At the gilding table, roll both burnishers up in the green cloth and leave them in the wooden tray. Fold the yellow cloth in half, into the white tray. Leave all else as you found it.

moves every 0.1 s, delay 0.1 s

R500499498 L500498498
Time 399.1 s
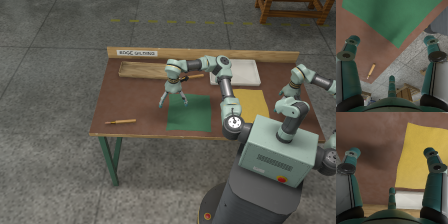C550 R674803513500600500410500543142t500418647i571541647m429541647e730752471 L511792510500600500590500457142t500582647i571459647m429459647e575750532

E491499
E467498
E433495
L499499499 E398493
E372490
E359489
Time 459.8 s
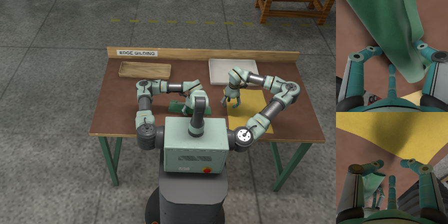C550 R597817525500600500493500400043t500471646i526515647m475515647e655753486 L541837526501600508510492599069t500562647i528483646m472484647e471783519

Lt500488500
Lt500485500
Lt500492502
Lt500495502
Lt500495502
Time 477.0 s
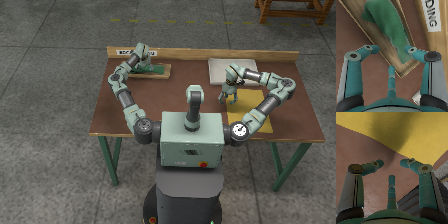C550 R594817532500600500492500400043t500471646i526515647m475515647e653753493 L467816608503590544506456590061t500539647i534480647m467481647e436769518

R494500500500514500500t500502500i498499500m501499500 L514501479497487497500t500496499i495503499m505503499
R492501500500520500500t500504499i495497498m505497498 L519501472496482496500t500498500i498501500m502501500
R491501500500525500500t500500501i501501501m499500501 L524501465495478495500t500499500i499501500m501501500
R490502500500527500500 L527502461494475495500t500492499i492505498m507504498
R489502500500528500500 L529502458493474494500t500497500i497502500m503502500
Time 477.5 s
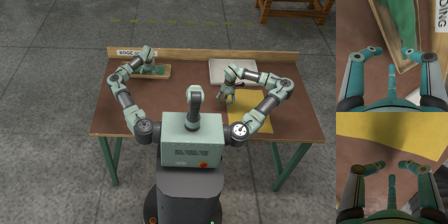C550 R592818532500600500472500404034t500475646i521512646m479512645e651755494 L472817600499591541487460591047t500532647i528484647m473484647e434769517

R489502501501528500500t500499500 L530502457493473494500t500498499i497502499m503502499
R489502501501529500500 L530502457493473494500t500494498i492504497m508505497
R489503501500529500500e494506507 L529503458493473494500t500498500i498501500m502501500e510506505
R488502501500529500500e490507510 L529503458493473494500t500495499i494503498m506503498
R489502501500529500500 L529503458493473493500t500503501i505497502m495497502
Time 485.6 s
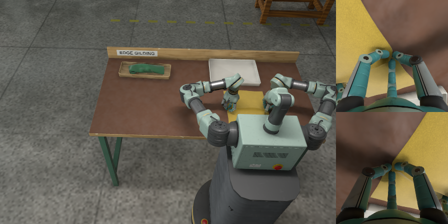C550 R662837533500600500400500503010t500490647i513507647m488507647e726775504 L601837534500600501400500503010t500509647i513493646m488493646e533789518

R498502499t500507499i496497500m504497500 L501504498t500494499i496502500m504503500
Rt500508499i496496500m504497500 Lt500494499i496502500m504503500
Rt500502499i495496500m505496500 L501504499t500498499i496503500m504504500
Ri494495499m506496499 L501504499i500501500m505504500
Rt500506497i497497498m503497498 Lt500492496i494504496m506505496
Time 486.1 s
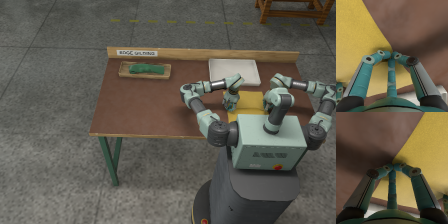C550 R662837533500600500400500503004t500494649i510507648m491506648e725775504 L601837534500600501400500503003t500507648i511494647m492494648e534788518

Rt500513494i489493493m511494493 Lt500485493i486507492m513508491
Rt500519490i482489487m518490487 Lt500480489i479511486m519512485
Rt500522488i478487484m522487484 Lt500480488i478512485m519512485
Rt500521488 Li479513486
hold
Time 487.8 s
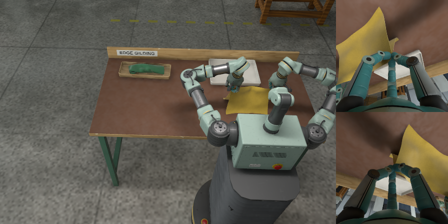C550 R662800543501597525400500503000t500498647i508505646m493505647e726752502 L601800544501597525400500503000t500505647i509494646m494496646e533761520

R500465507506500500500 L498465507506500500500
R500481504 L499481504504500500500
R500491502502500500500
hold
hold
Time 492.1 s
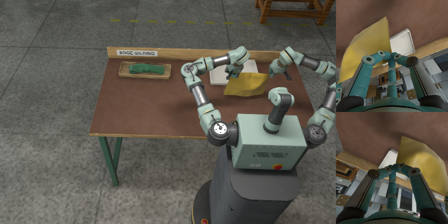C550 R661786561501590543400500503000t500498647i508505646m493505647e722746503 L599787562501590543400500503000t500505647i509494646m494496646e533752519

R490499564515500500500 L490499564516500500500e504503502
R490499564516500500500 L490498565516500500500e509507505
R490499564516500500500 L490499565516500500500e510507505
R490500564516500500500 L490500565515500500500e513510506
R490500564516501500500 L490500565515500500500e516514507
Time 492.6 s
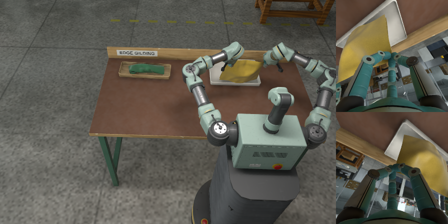C550 R658786589502579561400500503000t500498647i508505646m493505647e712752511 L596787590502579561400500503000t500505647i509494646m494496646e535753520

R490500564516501500500 L491500565515500500500e521514508
R490501564515500500500e459516515 L491499565516500500500e525515509
R490500564515500500500e454514514 L490499565516500500500e530517509
R490500563516500500500e448515513 L492499564516501500500m519511487
R491501558515500500500t500514490e444519511 L493502558514501500500t500482489
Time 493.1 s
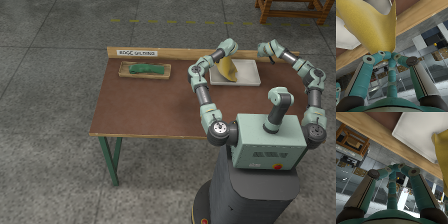C550 R655787617503565576400501503000t500498647i508505646m493505647e697758517 L593787619502565576400500503000t500505647i509495646m494497646e543758523

R492504551513500500500t500507494i488493492m513492491e440520508 L494505552512501500500
R494509540510500501500t500501498i496498498m504497497e442517506 L494509541510500500500
R496519526507500501500t500501498i497499498m503498497 L496518527508500500500
R498527511t500501498i497500498m504499498 L498527511504500499500
R499532499500500500500 L500532499500500499500
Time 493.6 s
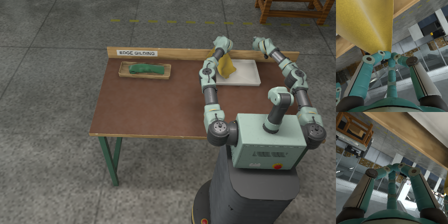C550 R653789638503552585400500503000t500496646i509504646m492505647e676764522 L590790641503552585400499504000t500505647i510494647m494496646e559765525

R500533487494500500500 L500533487494500500500
R500532476487500500500m504499498 L500532476487500500500
R501530467482500500500 L500530468482500500500
R500529463479500500500 L501529464479500500500
R501529462478500500500 L500529463478500500500
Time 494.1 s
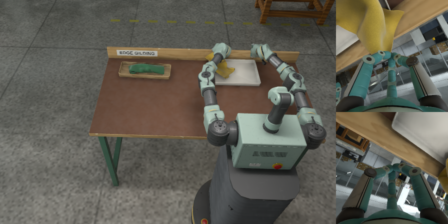C550 R652804634503561579400500503000t500495646i509504646m492505647e678770521 L590804636503561580400500504000t500504647i510494647m494496646e557771525

R500530463478500500500 L501529463477500500500
R501530463477500500500 L500529464477500500500
R500530464477500500500 L500530464477500500500
R500529464477500500500 L500530464478500500500
R500529464478500500500 L500530463478500500500
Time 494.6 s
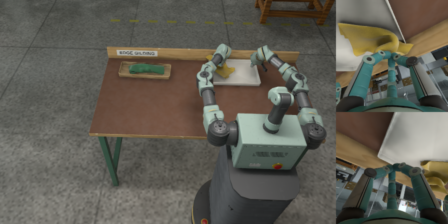C550 R652816621502581559400500503000t500495646i509504646m492505646e681770521 L590816623502581559400500503000t500504647i510495647m494496646e555770525

R500530463478500500500 L500530464478500500500
R501530464478500500500 L500530464478500500500
R500526467480500500500 L501526468480500500500
R501520473484500500500 L501521474484500500500
R500513481490500500500 L500513481489500500500
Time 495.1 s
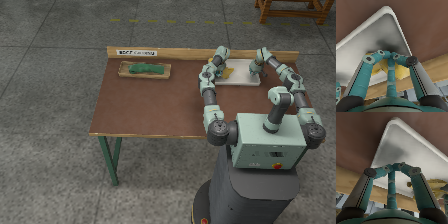C550 R651831605501596528400500503000t500495646i509504646m492505646e676772521 L589831607501596528400500503000t500504646i510494647m495495646e559772525

hold
R501502493498500500500
hold
L500499497
hold
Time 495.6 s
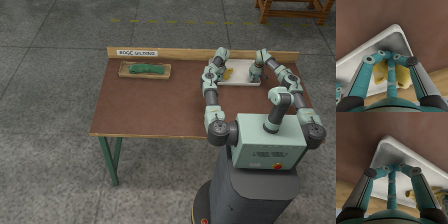C550 R651835600501598519400500503000t500495646i509504646m492505646e673773522 L589835602501598519400500503000t500504646i510494647m495495646e561773525

R500498497
Rt500501499i497500499m504500498
L500498496
L500498495
L500498495
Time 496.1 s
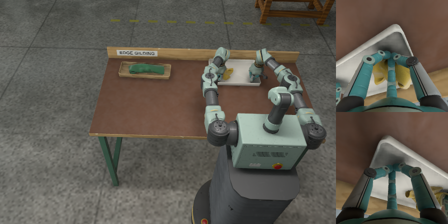C550 R651835601501598519400500503000t500495645i509504646m492505646e673773522 L589835602501598519400500503000t500504646i510494647m495495646e562773525

Rt500496501i502503501m498502501
Rt500498501i499501501m501501501
Rm501500501
Rt500501500m502499500
R501498496t500496500i503501500m497501500 L500498497
R501489495t500486500i510505500m489505500 L501490496501500500500
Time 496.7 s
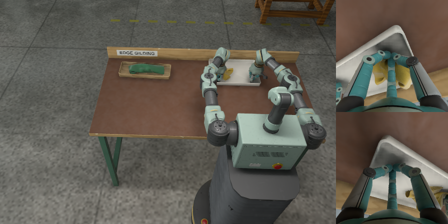C550 R651835601501598519400500503002t500493646i508506647m492506647e673773522 L589835602501598519400500503000t500504646i510494647m495495646e561773525

R501478495t500481500i517509500m483509500 L501480494503500500500
R500463494t500483500m485508500 L502465493505500500500
R500454492501499501500m491505500 L503454491507500500500m518512486
R501452488503495503500 L504448491508500500500
R503454484505491505500t500499500i501500500m499500500 L505447490508500500500
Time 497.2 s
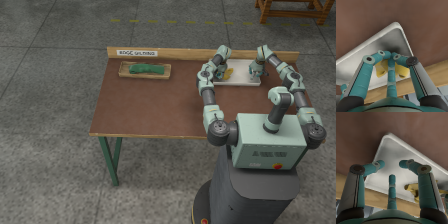C550 R651826600501598519400500503041t500472646i524514647m476514647e676767522 L590826601501597524400500503000t500504646i510494647m495495646e554768525

R505461480508486508500t500501500 L506448489507500500500
R505467476509482510500t500501500 L507446488506500500500
R505474474511480512500 L507445485505500500500
R505478474511479512500 L508444481504500500500
R505481474512479512500 L509444477503500500500
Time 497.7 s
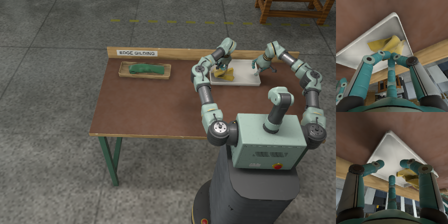C550 R652810593486595529402491483042t500471646i525514647m475515647e700762517 L592804597501594534400500503000t500504646i510494647m495495646e546756523

R505482475512479512500 L510445474502500500500
R505483475512479512500 L511445472
R505484476511479512500 L511446470
R505484476511479512500 L512446469
R505484476511479512500 L512447468
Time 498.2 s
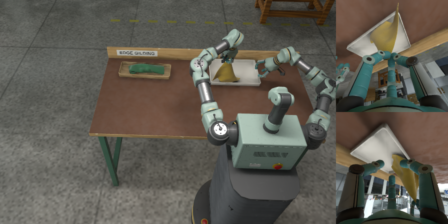C550 R653802583461584537414481452042t500471646i525514647m475515647e720769508 L596781587501593537400500503000t500504646i510494647m495495646e544742519

R504483476512479513500 L512447468499500500500
R504483476512478513500 L512447467
R504484476512478512500 L512447467
R504484477512479512500 L512447467499500500500
R504484477512479512500 L511448468
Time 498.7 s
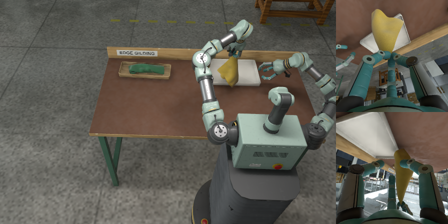C550 R654796573436569535437479425042t500471646i525514647m475515647e732776499 L601760574501593536400500503000t500504646i510494647m495495646e545727514

R504484477512479512500 L511448468498500500500
R504484477512479512500 L511450469
R504484477512479512500 L510453471
R503484477512479512500 L508461476
R503484477511479512500 L505472483
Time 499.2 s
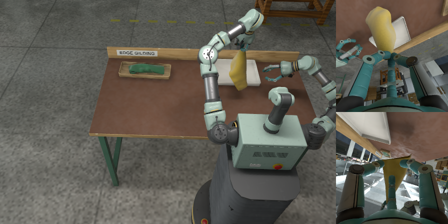C550 R655789563418552523465487407042t500471646i525514647m475515647e737783492 L606739561501594534400500503000t500504646i510494647m495495646e551712505

R502485479510481511500 L502483489
R501487483509483509500
R500491487507488507500
R500493491505492505500
R500495494503495503500
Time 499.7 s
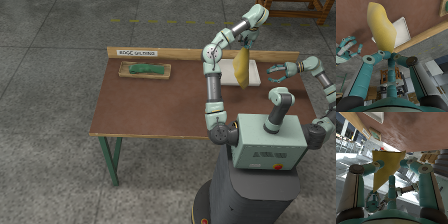C550 R656783555407537507492498400042t500471646i525514647m475515647e737786491 L607731556501594534400500503000t500504646i510494647m495495646e553707502

hold
R499498498500499500500
hold
hold
hold
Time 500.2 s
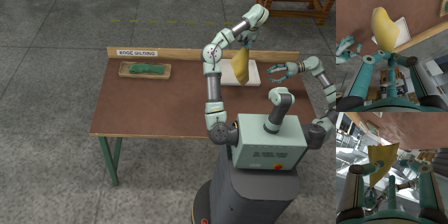C550 R656782554406534504496500400042t500471646i525514647m475515647e737787491 L607731556501594534400500503000t500504646i510494647m495495646e554707502

hold
L498499499
L497499500
hold
hold
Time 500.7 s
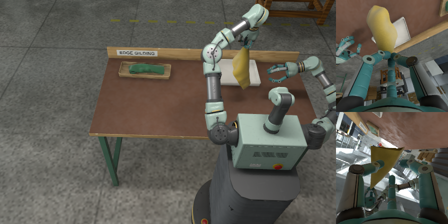C550 R656782554406534504496500400042t500471646i525514647m475515647e737787491 L607731557501594534400500503000t500504646i510494647m495495646e553707502

hold
hold
hold
hold
hold
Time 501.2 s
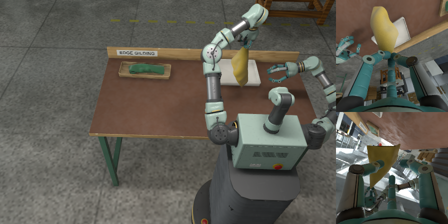C550 R656782554406534504496500400042t500471646i525514647m475515647e737787491 L607731557501594534400500503000t500504646i510494647m495495646e553707502

hold
hold
hold
hold
hold
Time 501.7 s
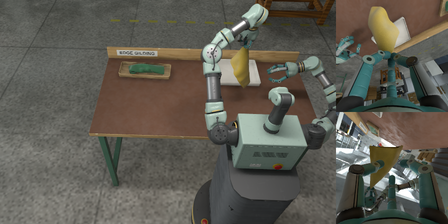C550 R656782554406534504496500400042t500471646i525514647m475515647e737787491 L607731557501594534400500503000t500504646i510494647m495495646e553707502

hold
hold
hold
hold
hold
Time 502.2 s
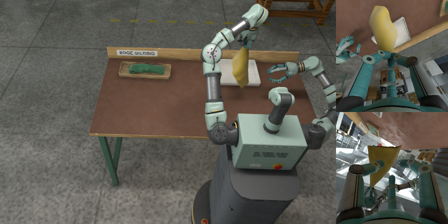C550 R656782554406534504496500400042t500471646i525514647m475515647e737787491 L607731557501594534400500503000t500504646i510494647m495495646e553707502

hold
hold
hold
hold
hold
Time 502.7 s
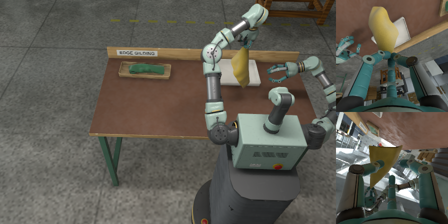C550 R656782554406534504496500400042t500471646i525514647m475515647e737787491 L607731557501594534400500503000t500504646i510494647m495495646e553707502

hold
hold
hold
hold
hold
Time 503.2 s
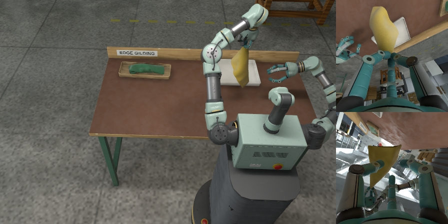C550 R656782554406534504496500400042t500471646i525514647m475515647e737787491 L607731557501594534400500503000t500504646i510494647m495495646e553707502

hold
hold
hold
hold
hold
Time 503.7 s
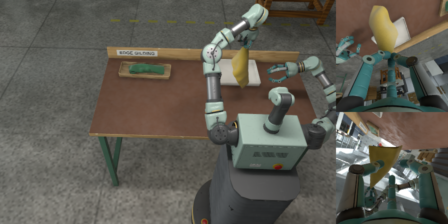C550 R656782554406534504496500400042t500471646i525514647m475515647e737787491 L607731557501594534400500503000t500504646i510494647m495495646e553707502

hold
hold
hold
hold
hold
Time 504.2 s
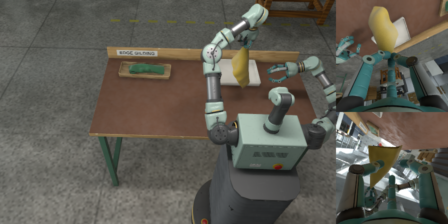C550 R656782554406534504496500400042t500471646i525514647m475515647e737787491 L607731557501594534400500503000t500504646i510494647m495495646e553707502

hold
hold
L499499499500503500500
L499499499500507502500
L499499499500512504500
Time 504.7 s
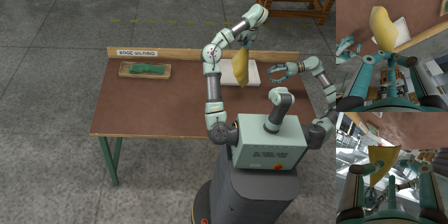C550 R656782554406534504496500400042t500471646i525514647m475515647e737787491 L607731557501594534400500505000t500504646i510494647m495495646e553707502

L498499499500517506500
L498499499500521508500
L498499499500524509500
L498499499500525509500
L498499499500526509500
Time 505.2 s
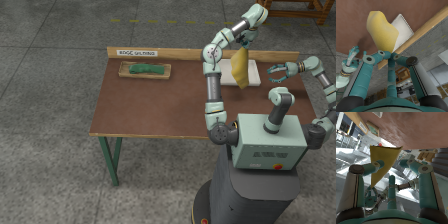C550 R656782554406534504496500400042t500471646i525514647m475515647e737787491 L607731557501594534404491527000t500504646i510494647m495495646e553706501

L498499499500526509500
L498498500501526509500
L498498499501525509500
L498499499500525509500
L498499499500525509500
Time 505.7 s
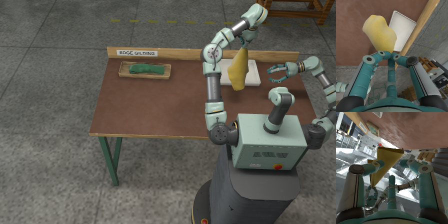C550 R656782554406534504496500400042t500471646i525514647m475515647e737787491 L606731557501594534425478563000t500504646i509494647m494495646e553705500

L498499500500525509500
L498499499500525509500
L498499499500525509500
L498499499500526509500
L498499499500526509500
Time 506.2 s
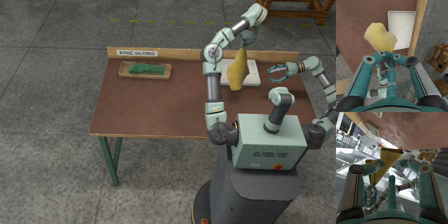C550 R656782554406534504496500400042t500471646i525514647m475515647e737787491 L606731558501594534453471583000t500504646i509494647m494495646e553705499

L498499500501526509500
L498499499501525509500
L498499499500522508500
L498499499500519507500
L498499499500513505500
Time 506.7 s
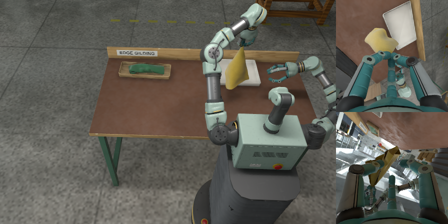C550 R656782554406534504496500400042t500471646i525514647m475515647e737787491 L606731558501594534493466594000t500504646i509494647m494495646e553704499

L499499499500508503500
L499498499500504501500
hold
hold
hold
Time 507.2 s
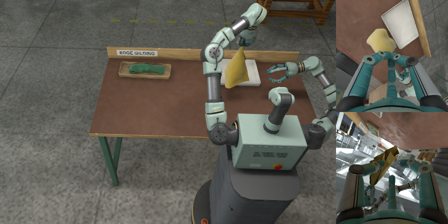C550 R656782554406534504496500400042t500471646i525514647m475515647e737787491 L606731558501594534504466594000t500504646i509494647m494495646e553704498

hold
hold
hold
hold
hold
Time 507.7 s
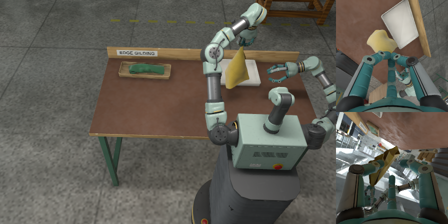C550 R656782554406534504496500400042t500471646i525514647m475515647e737787491 L606731558501594534504466594000t500504646i509494647m494495646e553704498

hold
hold
hold
hold
hold
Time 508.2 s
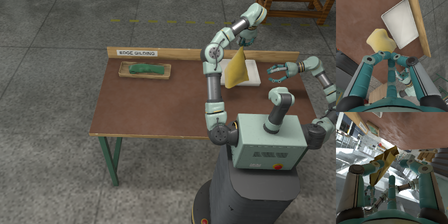C550 R656782554406534504496500400042t500471646i525514647m475515647e737787491 L606731558502594534504466594000t500504646i509494647m494495646e553704498

hold
hold
hold
hold
hold
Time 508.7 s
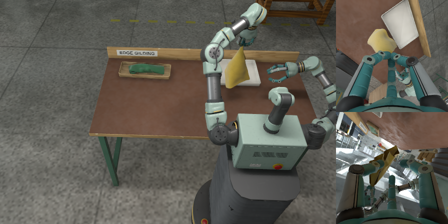C550 R656782554406534504496500400042t500471646i525514647m475515647e737787491 L606731558502594534504466594000t500504646i509494647m494495646e553704498

hold
hold
hold
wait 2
R489499498500497500500t500494501i505503500m495503500
R479498498500495500500t500487501i510506500m490506500
